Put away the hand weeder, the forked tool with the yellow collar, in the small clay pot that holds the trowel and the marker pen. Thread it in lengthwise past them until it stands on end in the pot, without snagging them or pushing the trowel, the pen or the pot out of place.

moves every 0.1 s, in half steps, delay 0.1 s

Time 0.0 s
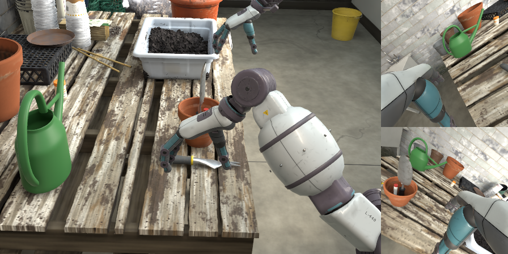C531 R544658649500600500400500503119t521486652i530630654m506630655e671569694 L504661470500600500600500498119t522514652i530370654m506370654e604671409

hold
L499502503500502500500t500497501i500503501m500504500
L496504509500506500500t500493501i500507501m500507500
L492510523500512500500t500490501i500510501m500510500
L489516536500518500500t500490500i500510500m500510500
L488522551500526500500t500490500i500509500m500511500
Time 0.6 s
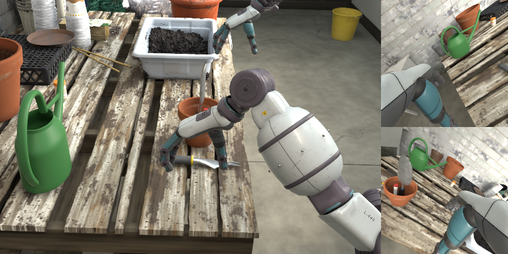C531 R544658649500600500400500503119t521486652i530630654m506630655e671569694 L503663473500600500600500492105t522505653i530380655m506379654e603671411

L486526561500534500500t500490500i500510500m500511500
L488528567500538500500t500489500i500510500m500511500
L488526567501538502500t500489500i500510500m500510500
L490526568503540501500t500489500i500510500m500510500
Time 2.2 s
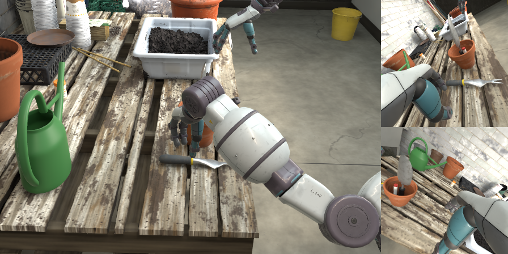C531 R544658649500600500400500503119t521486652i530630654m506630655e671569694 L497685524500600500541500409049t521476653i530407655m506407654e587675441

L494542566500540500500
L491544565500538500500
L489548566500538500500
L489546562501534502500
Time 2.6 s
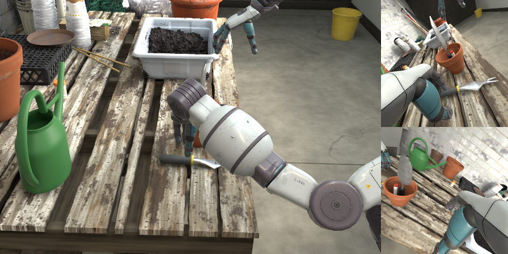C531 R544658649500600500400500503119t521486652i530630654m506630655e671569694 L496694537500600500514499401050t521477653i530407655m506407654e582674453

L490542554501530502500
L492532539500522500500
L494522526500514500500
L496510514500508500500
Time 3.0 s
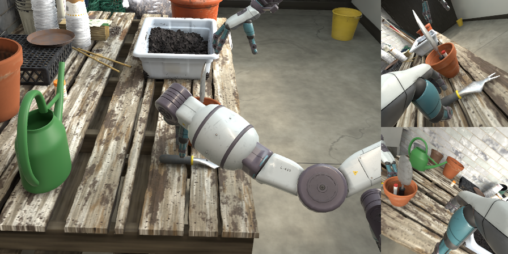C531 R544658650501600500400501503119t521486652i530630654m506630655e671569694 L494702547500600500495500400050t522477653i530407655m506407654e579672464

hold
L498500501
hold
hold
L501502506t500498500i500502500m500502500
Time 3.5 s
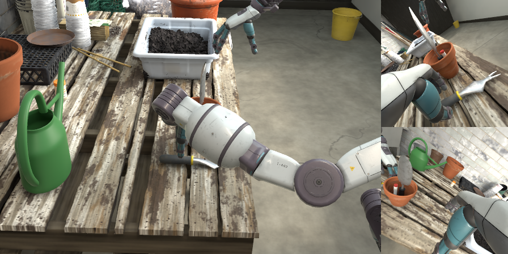C531 R544658650500600500400500503119t521486652i530630654m506630655e671569694 L494703549500600500493500400050t522477653i530407655m506407654e579671465

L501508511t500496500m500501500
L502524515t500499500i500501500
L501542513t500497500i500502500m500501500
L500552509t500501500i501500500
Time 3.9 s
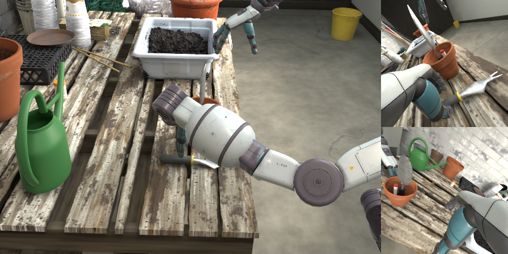C531 R544658649500600500400500503119t521486652i530630654m506630655e671569694 L494706551500600500493500400046t522474653i530409654m506408654e580673467

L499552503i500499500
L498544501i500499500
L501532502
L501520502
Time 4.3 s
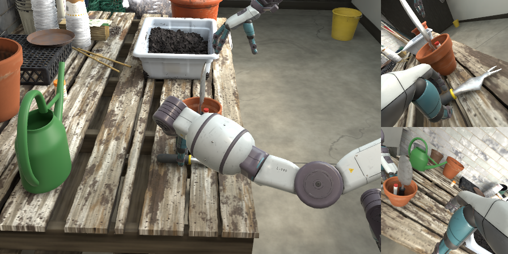C531 R544658649500600500400500503119t521486652i530630654m506630655e671569694 L494715552500600500493500400046t522475653i530409655m506409654e581676468

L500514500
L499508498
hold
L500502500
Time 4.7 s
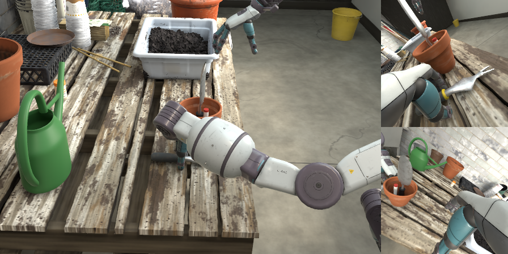C531 R544658649500600500400500503119t521486652i530630654m506630655e671569694 L494718552500600500493500400046t522475653i530409655m506409654e581677468

hold
hold
L500494500
L500482500e495490491
L500462500
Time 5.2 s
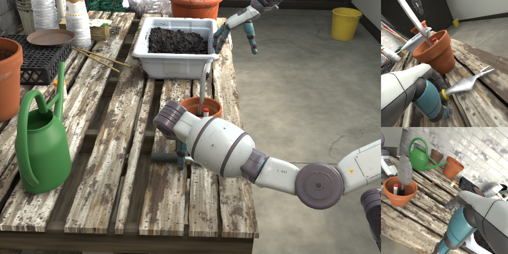C531 R544658650500600500400500503119t521486652i530630654m506630655e671569694 L494716552500600500493500400046t522475653i530409654m506409654e581676468

L496446500
L481440506
L466452513500502500500
L465496515
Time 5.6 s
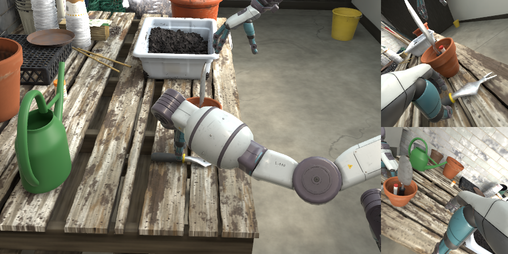C531 R545658649500600500400500503119t521486652i530630654m506630655e671569694 L490706553500600500492500400046t522475653i530409654m506409654e577669470

L472540511
L484558504
L494548501
L500532500
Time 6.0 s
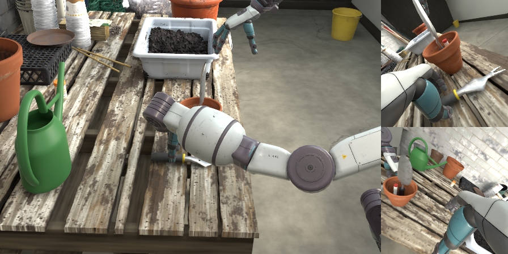C531 R544658650501600500400501503119t521486652i530630654m506630655e671569694 L487714554501600500492500400046t522475653i530409654m506409654e577669475

L500522500
L500514500
L500512500
hold
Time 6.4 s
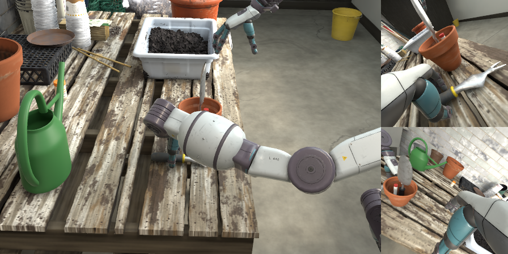C531 R544658650500600500400500503119t521486652i530630654m506630655e671569694 L487718554500600500492500400046t522475653i530409654m506409654e577670476

hold
L500498500t500497500i500503500m500503500
L500494500i500501500m500501500
Lt500490498i500506499m500503499
Lt501483497i500510498m500505499
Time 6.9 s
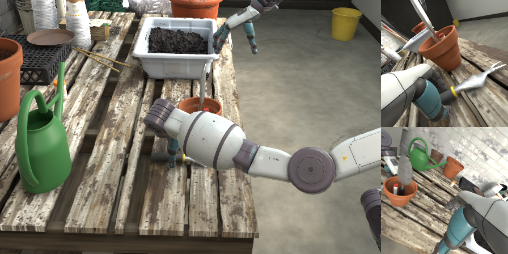C531 R544658649500600500400500503119t521486652i530630654m506630655e671569694 L487717554500600500492500400042t522473653i530411654m506411654e577670475

Lt500502500i500500501m500500501
Lt499504502i500499501m500502501
Lt499508502i500496501m500504501
hold
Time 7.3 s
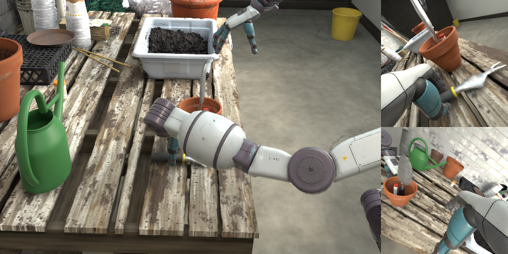C531 R544658650500600500400500503119t521486652i530630654m506630655e671569694 L487717554500600500492500400036t521469653i530414655m506414655e577670475

Lm500505500
Lt501493499i500505499m500501499
Lt501485497i500510498m500503498
Lt502479495i500513497m500504498
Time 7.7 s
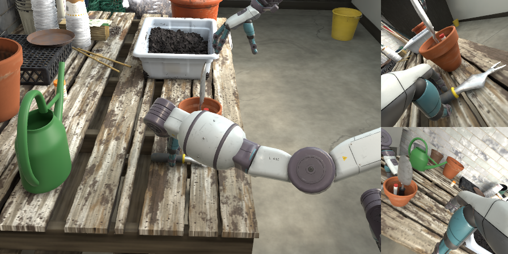C531 R544658650500600500400500503119t521486652i530630654m506630655e671569694 L487717554500600500492500400031t522468653i530415654m506418654e577670475

Lt501484496m500505498
Li500509498m500507498
hold
Lt501485496m500507498
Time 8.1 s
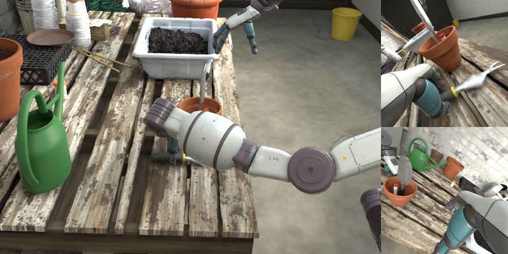C531 R544658649500600500400500503119t521486652i530630654m506630655e671569694 L487717554500600500492500400024t522463652i530419654m506418654e577670475

Lm500507498
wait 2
L500490500
L501476497501500502500
L499452494500498507500
L500432488500498512500
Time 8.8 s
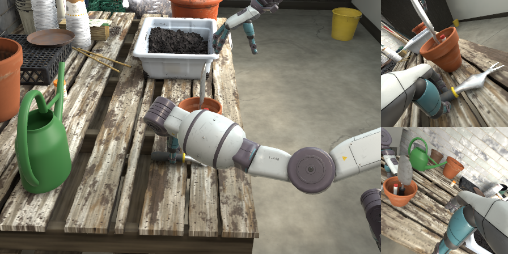C531 R544658650500600500400501503119t521486652i530630654m506630655e671569694 L487714554499600500492500400024t522464652i530419654m506419654e577670474

L503408482500496521500e504494442
L508396477500494528500e507498427
L514392476499490535500e513502421
L520398482500490537500
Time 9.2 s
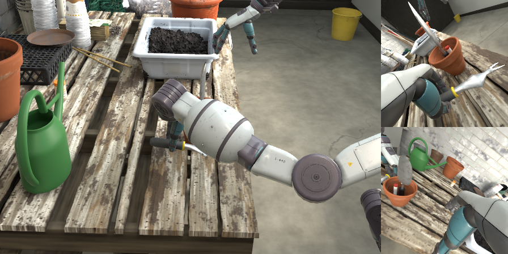C531 R544658650500600500400500503119t521486652i530630654m506630655e671569694 L486696550483598499496498400024t522464652i530419654m506419654e579670461

L525400488501490538500
L531406494500490537500
L536410498499490538500
L541412504496490537500
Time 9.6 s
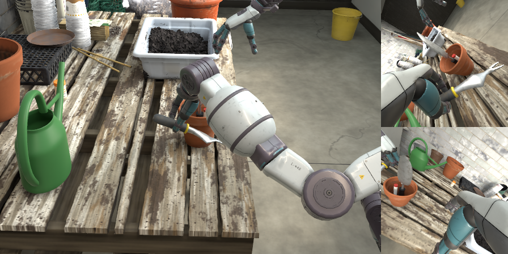C531 R544658649500600500400500503119t521486652i530630654m506630655e671569694 L491675548457590496504498400024t522464652i530419654m506419654e582670449

L547416510496490537500
L553418516496488537500
L557422523494490538500
L560424528494490538500
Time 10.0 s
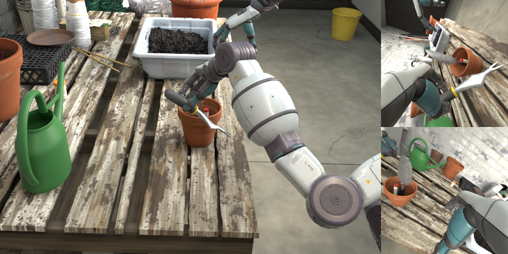C531 R544658649500600500400500503119t521486652i530630654m506630655e671569694 L499658550436576489513497401024t522464653i530419654m506419654e583670445

L561428534494490538500
L564434539494488538500
L568436546492490539500
L569442553490490538500
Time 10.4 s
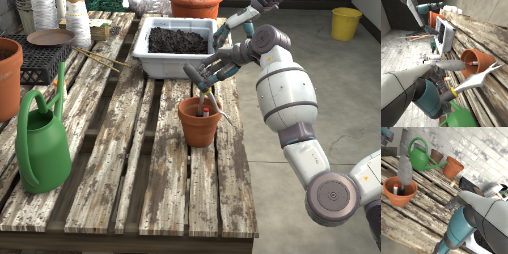C531 R544658649501600500400501503119t521486652i530630654m506630655e671569694 L511643556419555481521497402024t522464653i530419654m506419654e581668450

L568450558490490538500
L567456565490490538500
L565466569490492538500
L560474572490494538500
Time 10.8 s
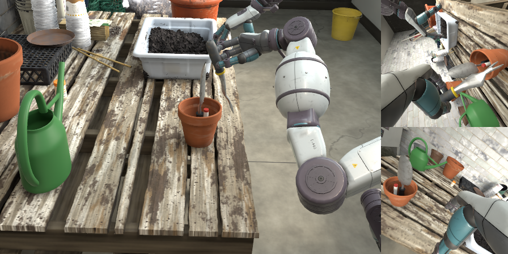C531 R544658649501600500400501503119t521486652i530630654m506630655e671569694 L524631568409530472528497404024t522464653i530419654m506419654e577666462

L552486574490494538500e486486564
L544496576489496536500e487486563
L533506573489498536500t499485496i499509498e491490553
L520516567489500534500e497498543
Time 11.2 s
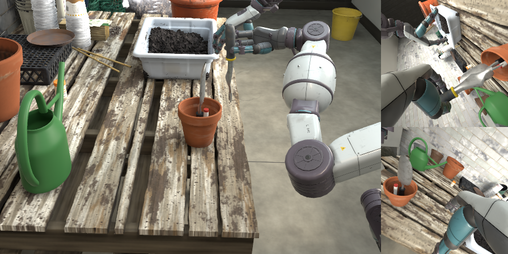C531 R544658650501600500400501503119t521486652i530630654m506630655e671569694 L534628583405504468532498405024t522464653i530419654m506419654e574664475

L510520554492500530500e501500530
L503522542492502523500e502500520
L500516528496502516500
L498512517496502509500
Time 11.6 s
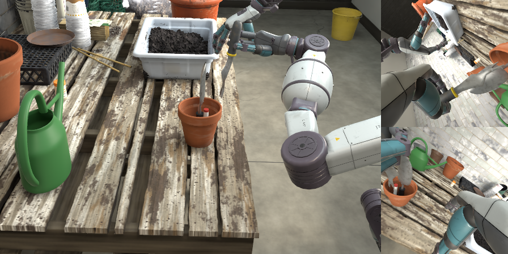C531 R544658650500600500400501503119t521486652i530630654m506630655e671569694 L536631593407483468533499405024t522464653i529420654m506419654e575664480

hold
hold
hold
hold
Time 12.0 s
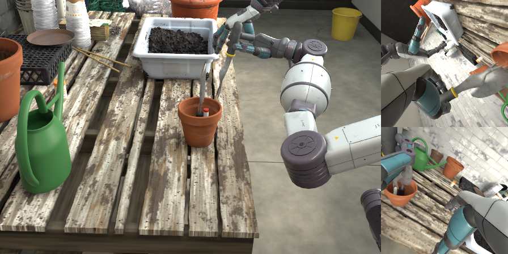C531 R544658650500600500400500503119t521486652i530630654m506630655e671569694 L536632595407481469532498405024t522464653i529420654m506419654e575664480

hold
L496508500
L493518500
L490530499
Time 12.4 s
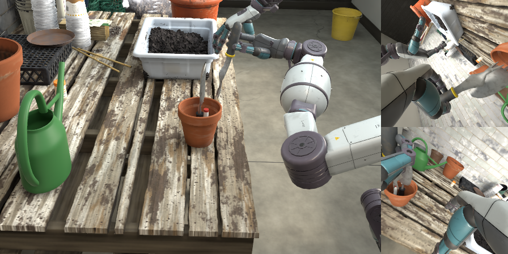C531 R544658650500600500400500503119t521486652i530630654m506630655e671569694 L535633595407481469532498405024t522464653i529420654m506419654e575665480

L488538500
L490544499e506516487
L492548498e505516485
L492552498e508518486
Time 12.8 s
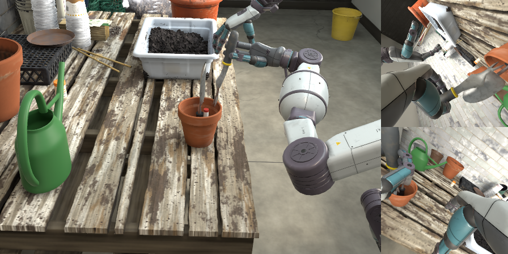C531 R544658650500600500400500503119t521486652i530630654m506630655e671569694 L533642595407480469532498405024t522464653i529420654m506419654e577668477

L492558498
L486556496501502497500
L484556496501502495500
L483554494500500493500e511520487
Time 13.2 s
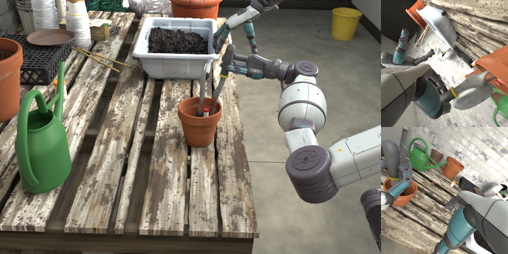C531 R544658650500600500400500503119t521486652i530630654m506630655e671569694 L530653594406482469531498405024t522464653i529420654m506419654e579674475

L484554496500500493500e508516491
L484546496500500493500e508514491
L486542496501500495500e509514492
L491534496502500496500
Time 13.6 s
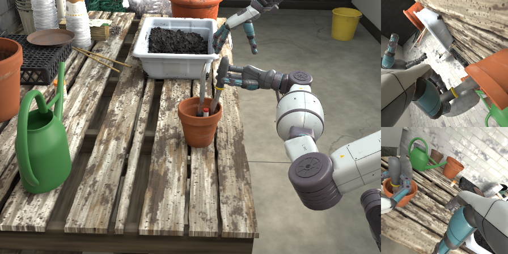C531 R544658650500600500400500503119t521486652i530630654m506630655e671569694 L527663593406487469532497405024t522464653i529420654m506419654e581677473

L495528499
L497522499
L500520500
L502518499
